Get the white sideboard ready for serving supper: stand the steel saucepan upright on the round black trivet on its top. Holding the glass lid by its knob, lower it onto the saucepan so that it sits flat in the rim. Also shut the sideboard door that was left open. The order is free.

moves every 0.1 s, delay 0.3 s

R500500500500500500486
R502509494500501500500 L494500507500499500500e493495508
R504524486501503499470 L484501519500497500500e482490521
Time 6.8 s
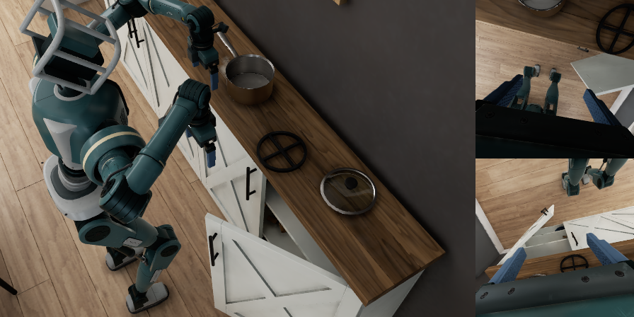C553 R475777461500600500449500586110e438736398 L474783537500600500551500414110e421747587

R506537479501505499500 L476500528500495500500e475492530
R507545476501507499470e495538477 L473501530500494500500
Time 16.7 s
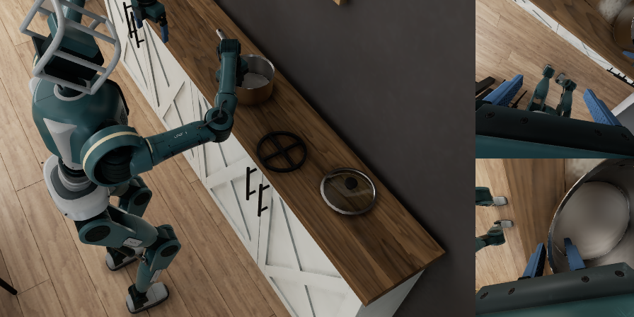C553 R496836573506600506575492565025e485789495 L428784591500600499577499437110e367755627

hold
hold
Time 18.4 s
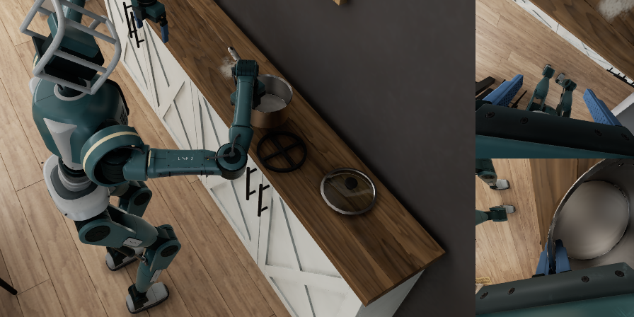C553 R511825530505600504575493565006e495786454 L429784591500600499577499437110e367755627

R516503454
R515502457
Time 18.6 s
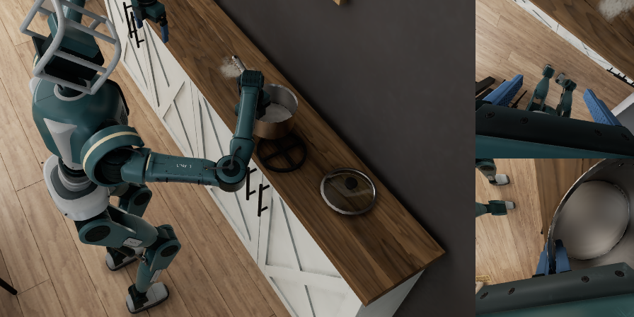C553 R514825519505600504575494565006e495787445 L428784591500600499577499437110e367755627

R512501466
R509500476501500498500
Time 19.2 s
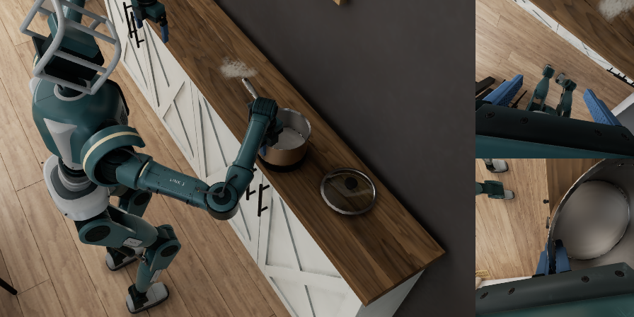C553 R522828498505600504575494565006e490787427 L428784591500600499577499437110e367755627

R500499501503500499500
R500502501
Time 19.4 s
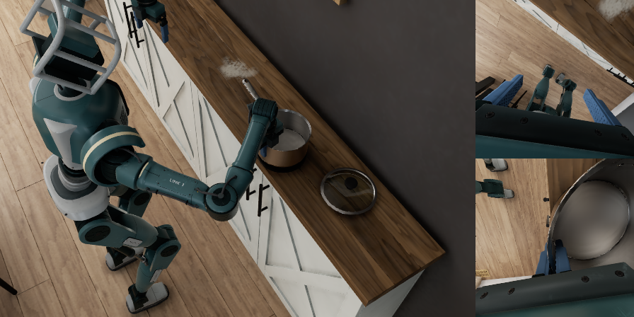C553 R522828497505600504575494565006e489787427 L428784591500600499577499437110e367755627

R501505501
R502507502
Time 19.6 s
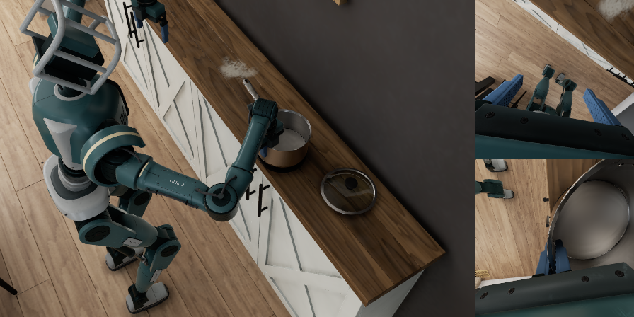C553 R522828497505600504575493565006e489788427 L428784591500600499577499437110e367755627

R502507502502500498500
R502507502
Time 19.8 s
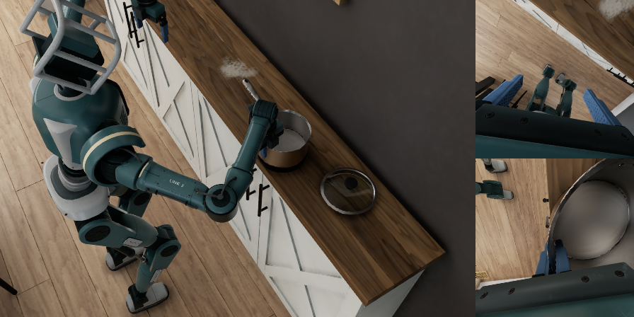C553 R522829498505600505575493565006e489788426 L428784591500600499577499437110e367755627

R501508501500500500534
R501505501500500500500
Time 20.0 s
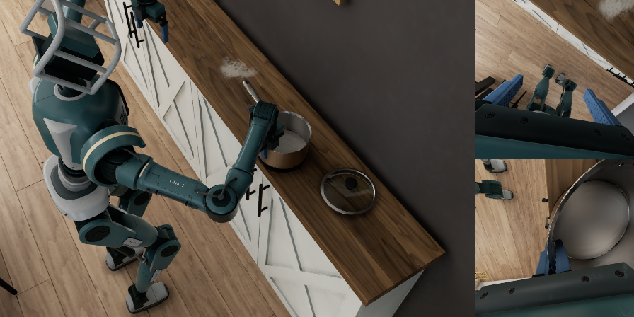C553 R522831498506600505575492565006e489789427 L429784591500600499577500437110e367755627

hold
hold
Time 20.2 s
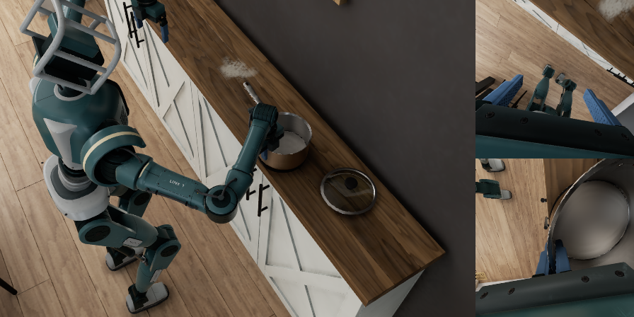C553 R523833498506600505575493565010e489790427 L428784591500600499577499437110e367755627

hold
hold
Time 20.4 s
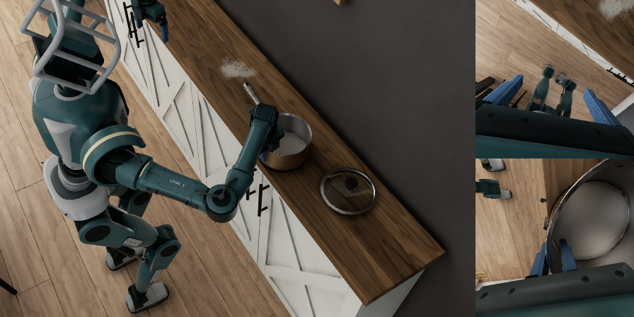C553 R523833498506600505575492565028e489790427 L428784591500600499577499437110e367755627

hold
hold
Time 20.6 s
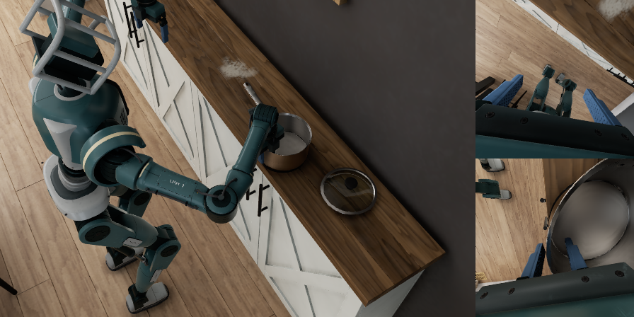C553 R523834498506600505575492565040e489790427 L428784591500600499577499437110e367755628

R499483500
R500465500500501500500
R502453499501503499500
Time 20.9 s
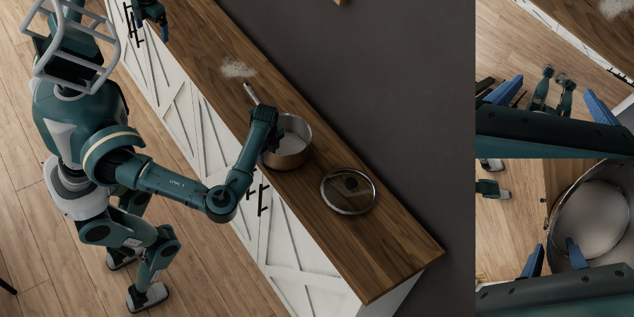C553 R523834498506600505575492565040e489790427 L428784591500600499577499437110e367755628

R507453497502508499500
R521464491504521496500
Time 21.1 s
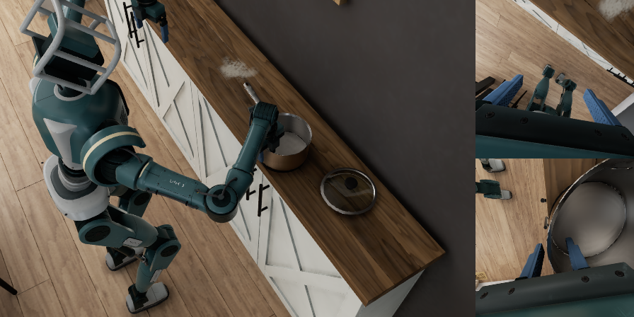C553 R523826498506600505576492565040e490787427 L428784591500600499577499437110e367755628

R534479485506535493500
R541489481508542491500
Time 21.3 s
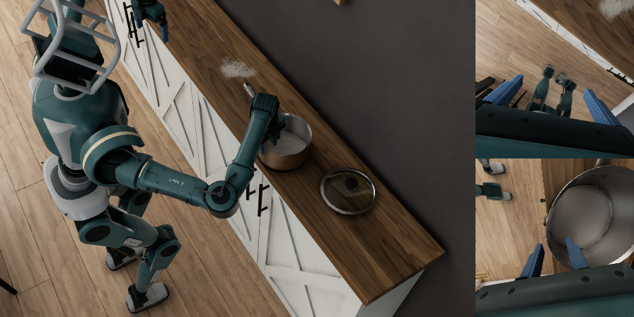C553 R524816498508599506579490560040e490784428 L428784591500600499577499437110e367755628

R543493480510544491503
R543496481512544491500
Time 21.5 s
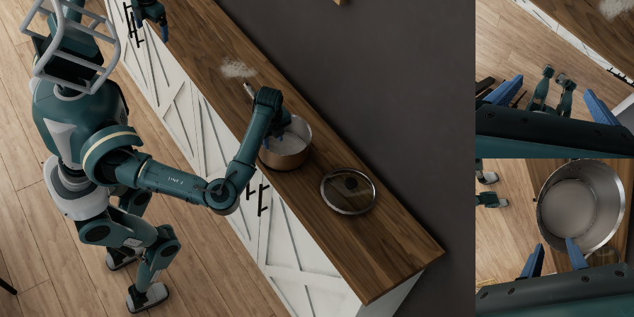C553 R531811495515599508591483539040e490782427 L428784591500600499577499437110e367755627

R543500481514544491507
R544505480517543490500
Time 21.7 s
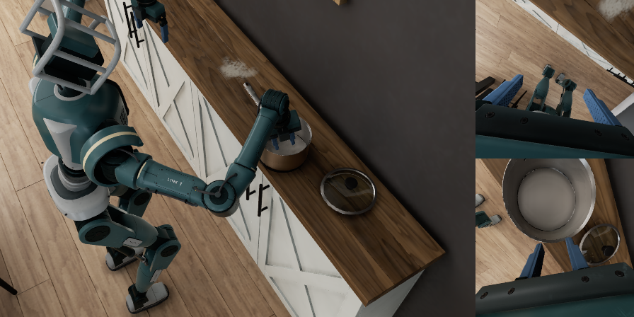C553 R538810492522597509596477515040e489782427 L428784591500600499577499437110e367755627

R544509480519541489509
R543512481521539488500
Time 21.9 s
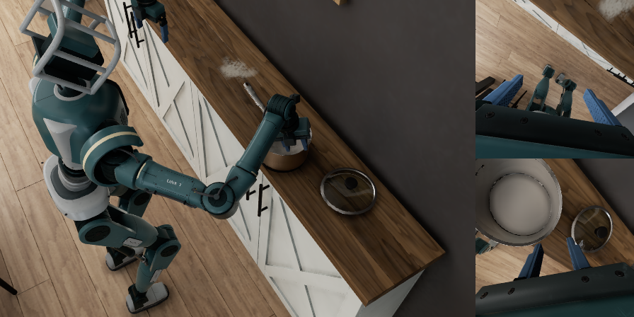C553 R550809487533594509591470472050e489783425 L428784591500600499577499437110e367755627

R542515481523538487511
R542517481524537486500
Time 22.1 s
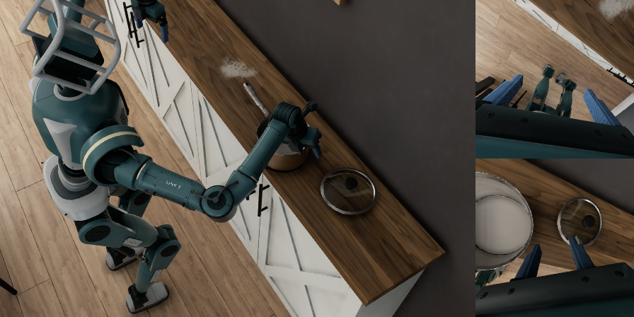C553 R559811482544589510576470442059e488785423 L428784591500600499577499437110e367755627

R539518481524535486507
R532515484521529488500
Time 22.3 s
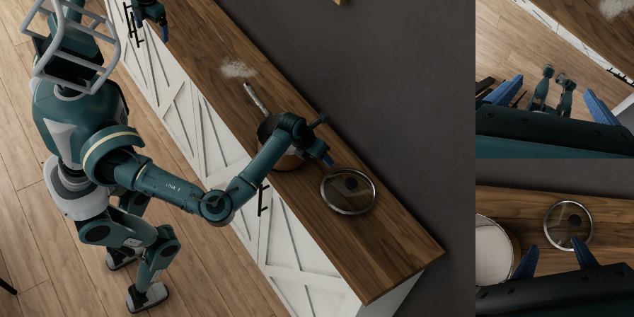C553 R568814478555583511553475419068e486788421 L428784591500600499577499437110e367755627

R524512488515521491500
R513507494508511495500
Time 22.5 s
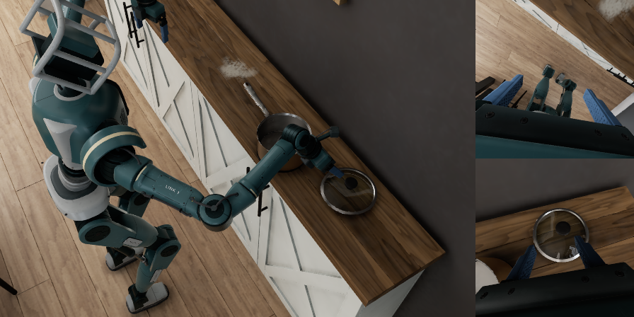C553 R577818474565575509528487405075e486791420 L428784591500600499577499437110e367755627

R504502499503504498500
hold
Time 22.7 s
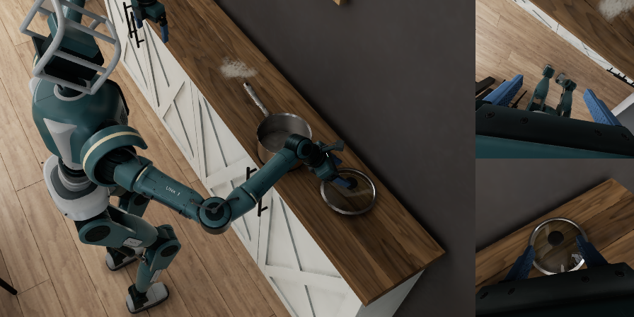C553 R582820472572569506511498401075e485793420 L428784591500600499577499437110e367755627

hold
R505509502500500500496
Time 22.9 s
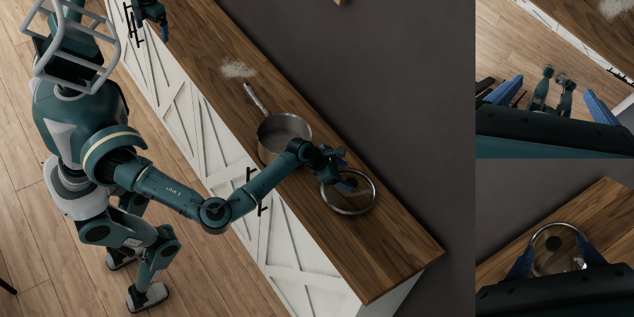C553 R583821471573568506508500400075e485793420 L428784591500600499577499437110e367755627

R510518503500500500493
R512522504e505505511
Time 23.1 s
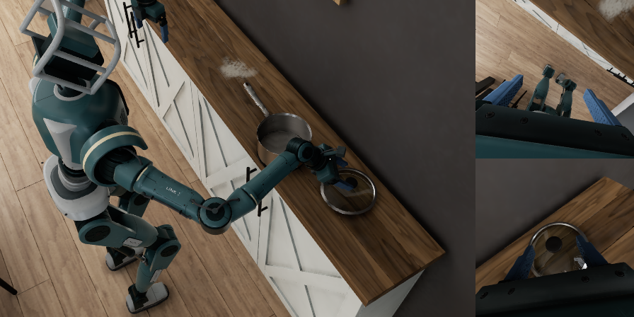C553 R583821471573568506508500400075e485793420 L428784591500600499577499437110e367755627

R512521503e505503511
R511520504
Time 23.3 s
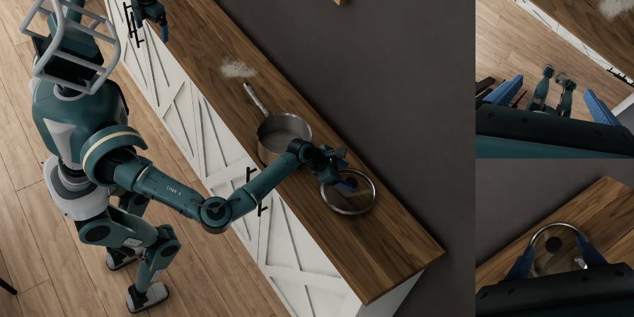C553 R585825472573568506508500400075e486795422 L428784591500600499577499437110e367755627

R510520503500500500493
R506513502
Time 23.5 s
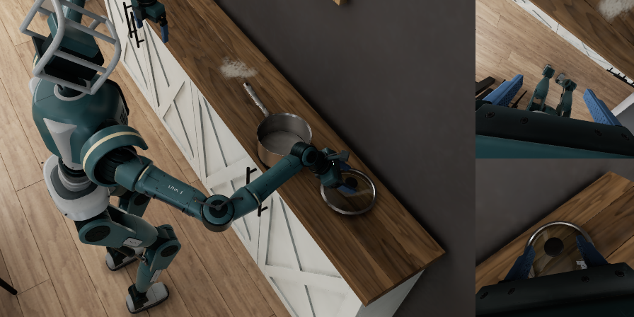C553 R587828472573568506508500400075e487795423 L428784591500600499577499437110e367755627

R502504501
hold
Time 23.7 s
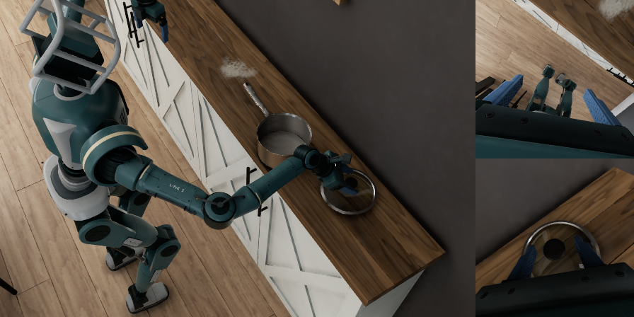C553 R590832473573568506508500400064e488796426 L428784591500600499577499437110e367754628

R500499500500500500460
R500500500500500500460
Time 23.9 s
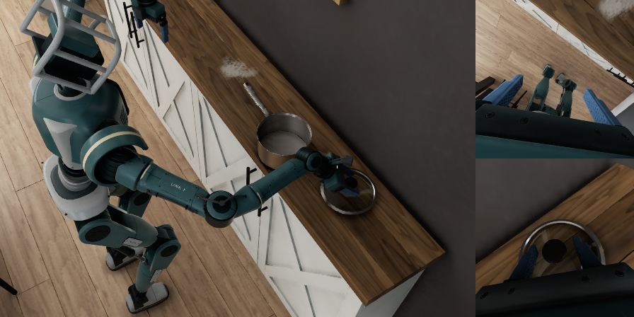C553 R591835474573568506508500400064e488797428 L428784591500600499577499437110e367755628

R500500499500500500460
R500500500500500500460
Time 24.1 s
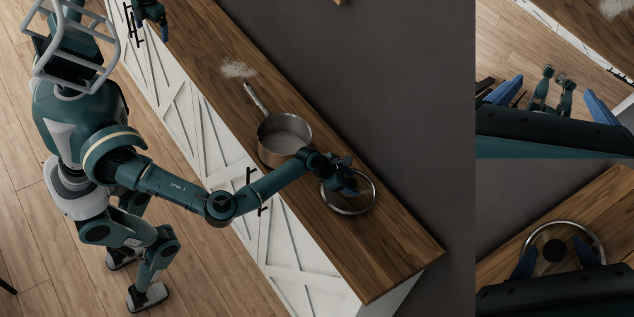C553 R591834474573568506508500400055e488797428 L428784591500600499577499437110e367755628

R500500499500500500490
R500500500500500500490
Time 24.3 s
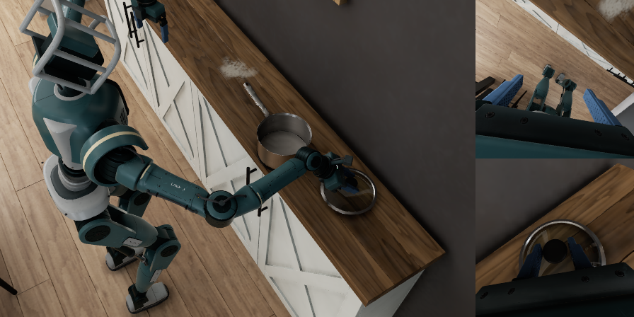C553 R591834474573568506508500400040e488797428 L428784591500600499577499437110e367755628

R500500500500500500490
hold
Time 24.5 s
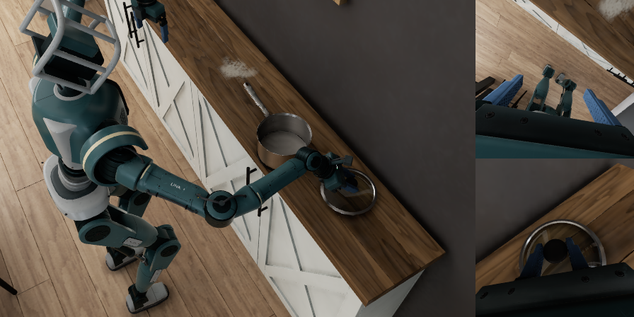C553 R591834474573568506508500400040e488797428 L428784591500600499577499437110e367755628

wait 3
R500486500
R498470501
R494454505
R489448509
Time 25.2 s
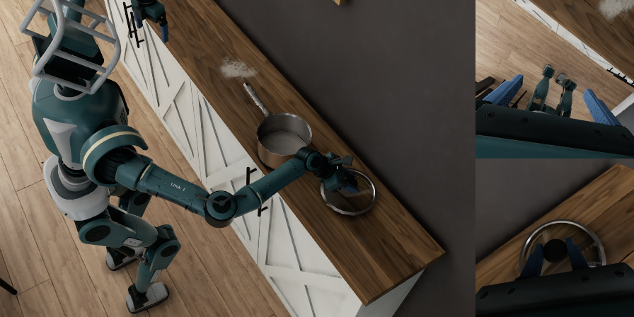C553 R591833474573568506508500400040e488797427 L428784591500600499577500437110e367755628

R484447513
R478452517
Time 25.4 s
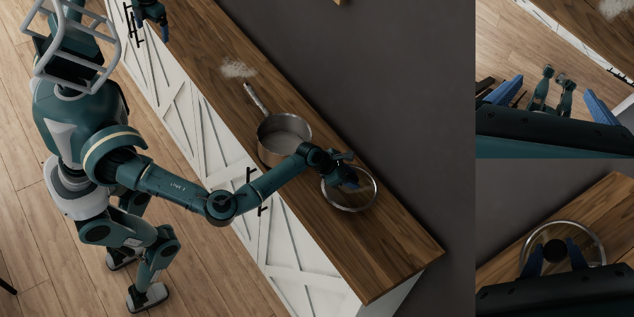C553 R590824474573568506508500400040e489794427 L428784591500600499577500437110e367755628

R470462523
R463473529500500500500
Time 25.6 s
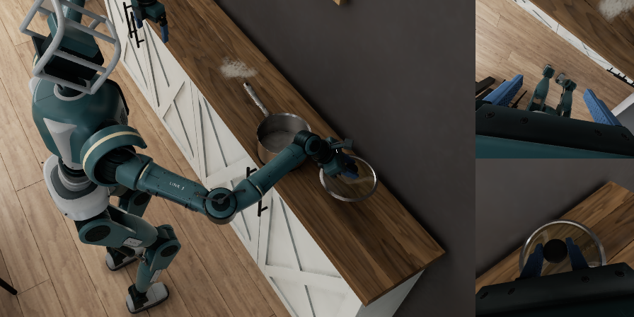C553 R586813477573568506508500400040e489790427 L428784591500600499577500437110e367755628

R459485533
R456494535
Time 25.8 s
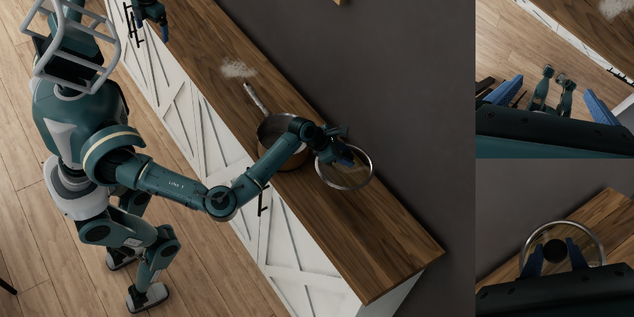C553 R580804482573568506508500400040e489788427 L428784591500600499577500437110e367754628

R455499536
R455501536e504499510
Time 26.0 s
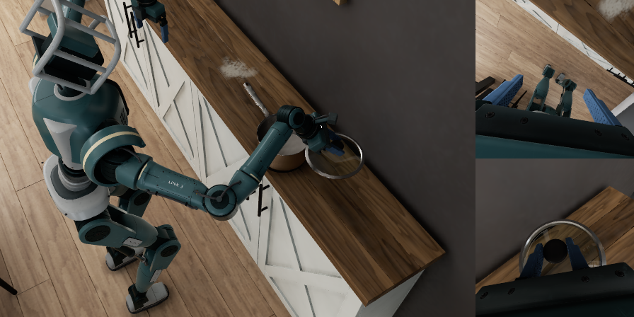C553 R572800488573568506507500400040e489787427 L428784591500600499577500437110e367755628

R455503536
R457502534
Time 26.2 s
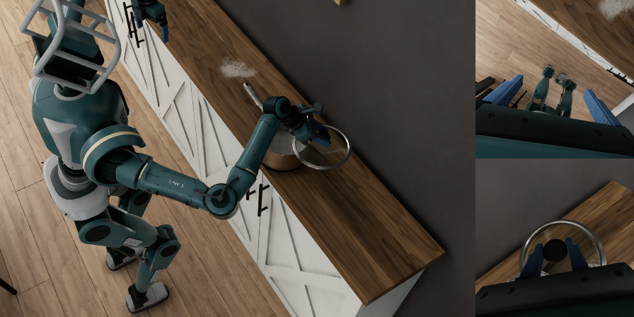C553 R562800496573568506507500400040e490788429 L428784591500600499577500437110e367755628

R464502529499499501500
R473502522
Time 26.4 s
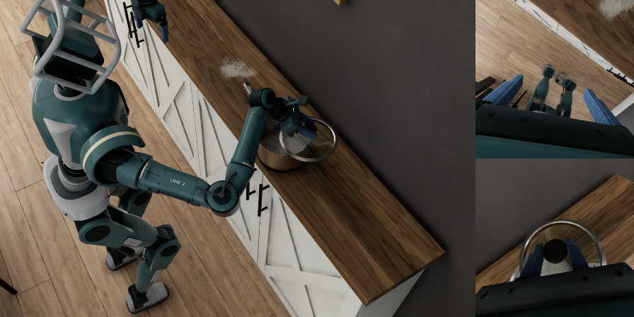C553 R552800503573568506507500400040e491787431 L428784591500600499577500437110e367755628

R485501512500500500500
R494500504
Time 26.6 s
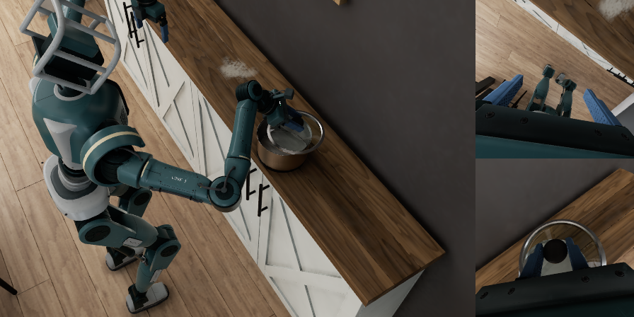C553 R544800509573568506508500400040e492788435 L428784591500600499577499437110e367755627

hold
hold
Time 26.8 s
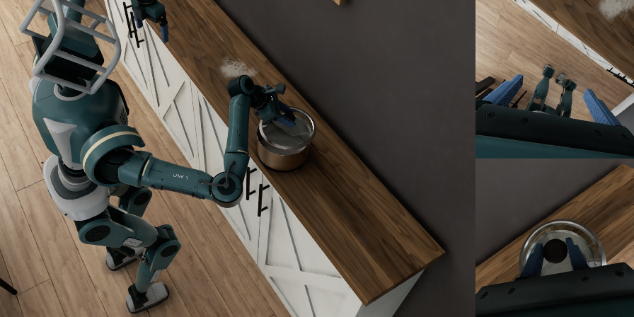C553 R541801512573568506508500400040e493788438 L428784591500600499577499437110e367755627

R500508501
R499517501
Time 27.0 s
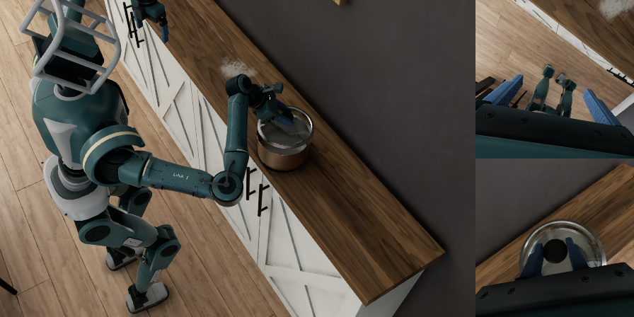C553 R540801512573568506508500400040e493788438 L428784591500600499577500437110e367755628

R499518500
R500513500
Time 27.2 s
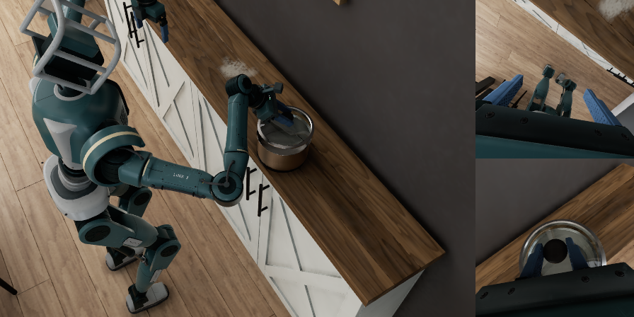C553 R540802512573568506508500400040e493789438 L428784591500600499577499437110e367755627

R500510500
R500508500500500500530
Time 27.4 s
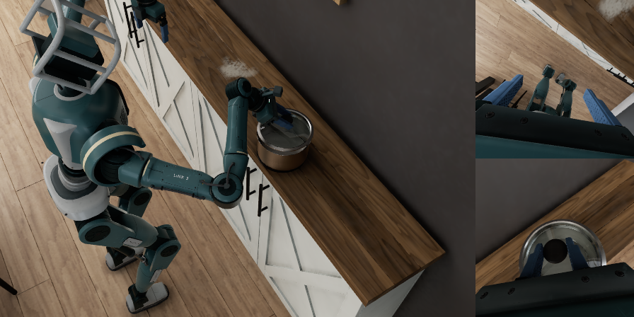C553 R540806513573568506508500400040e493790437 L428784591500600499577499437110e367755627

R500505500
hold
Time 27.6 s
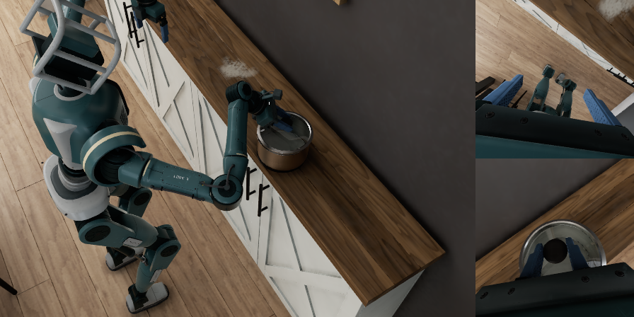C553 R540809513573568506508500400040e492791437 L428784591500600499577499437110e367755627

R500501500
hold
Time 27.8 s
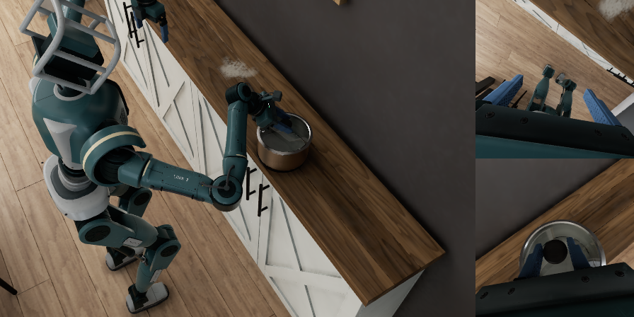C553 R540810513573568506508500400052e492792437 L428784591500600499577499437110e367755628

hold
hold
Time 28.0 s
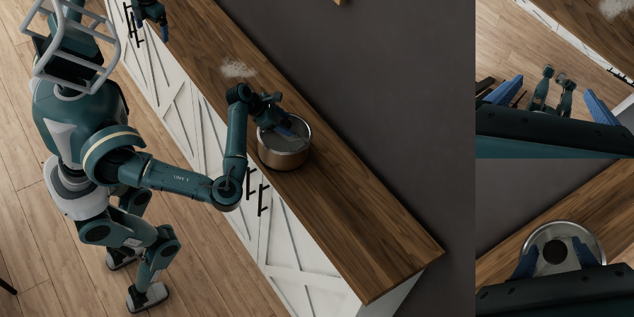C553 R540810513573568506508500400070e492792437 L428784591500600499577499437110e367755628

hold
R495489500
R490476499
R484468499
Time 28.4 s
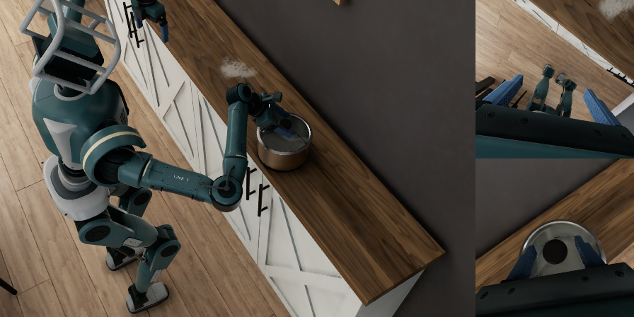C553 R540810513573568506508500400070e492792437 L428784591500600499577499437110e367755628

R478465499e502482503
R474465499e502473501 Le501501500
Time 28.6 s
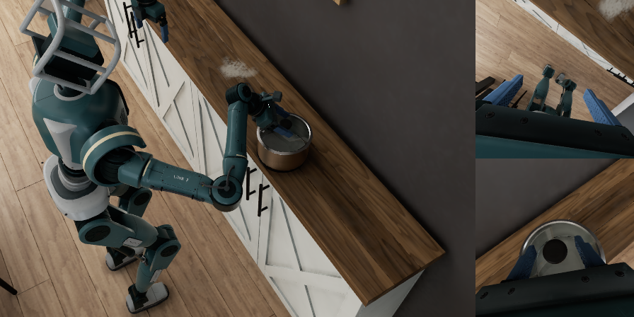C553 R539807512573568506508500400070e493790437 L428784591500600499577499437110e367755628

R472468498e500466500
R476474498e499471498
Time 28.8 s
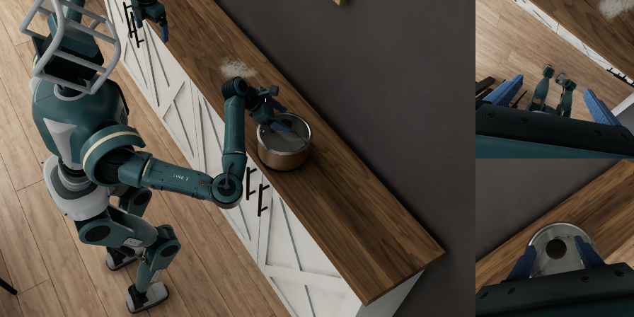C553 R535800512573568506508500400070e493787438 L428784591500600499577499437110e367754628

R481478499e498474499
R489489499
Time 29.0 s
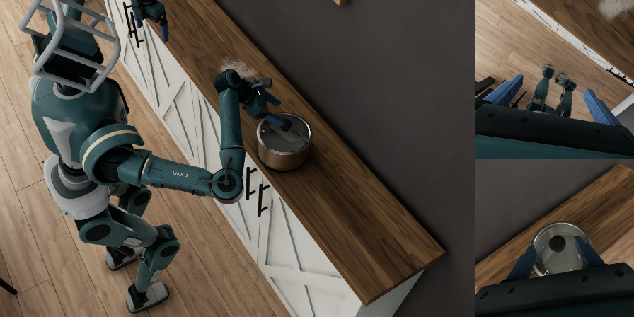C553 R529792512573568506508500400070e493780438 L428785591500600499577499437110e367755628

hold
hold
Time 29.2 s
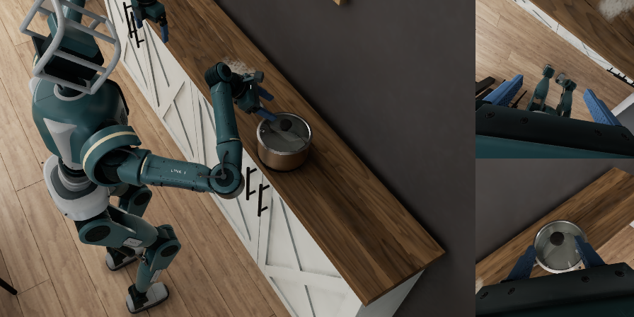C553 R524787511573568506508500400070e493774437 L428784591500600499577499437110e367755628

hold
hold
